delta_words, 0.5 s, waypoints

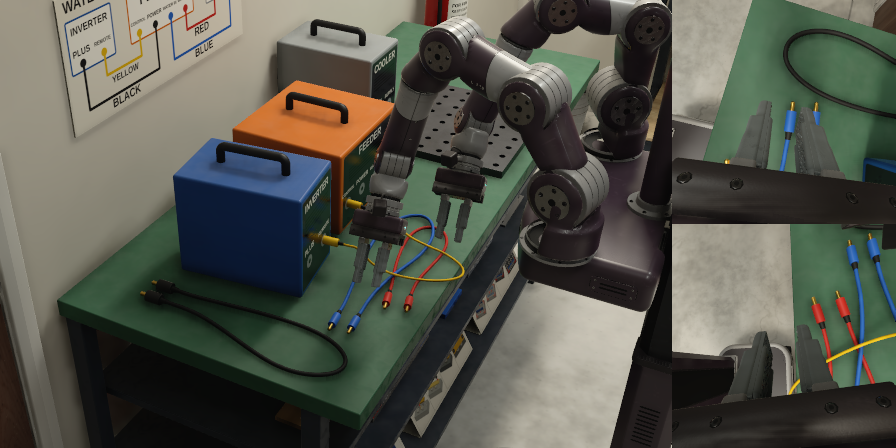R 235 993 1462, -21 78 -59, -94 1 35, 26. L 74 1025 1358, -21 81 -54, -93 0 37, 26. Base. Camera 2019, 1 55 83, 100 -2 0

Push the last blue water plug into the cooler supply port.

R right 25 up 4 near 95 tipaway 0 L right 1 down 27 away 51 cw 1 B500500500
